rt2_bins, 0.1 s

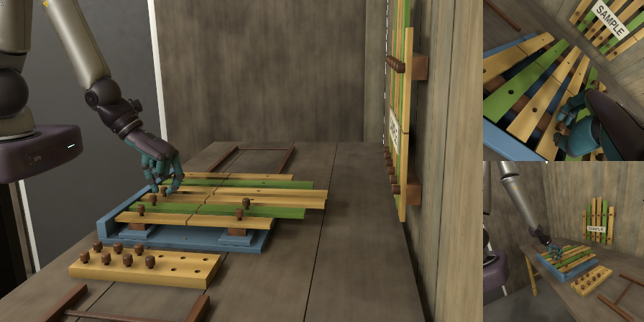R 423 23 62, -2 -2 -100, 100 6 -2, 18, tips 14 30 124, 24 63 125, 6 63 125, -10 43 56, -22 42 51. Base. Camera 837 -834 362, -25 93 -26, 97 25 -5

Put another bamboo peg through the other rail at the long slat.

0 128 128 128 128 128 128 200 129 127 128 128 130 128 128 129 128 128 127 130 129 127 130 128 128 128
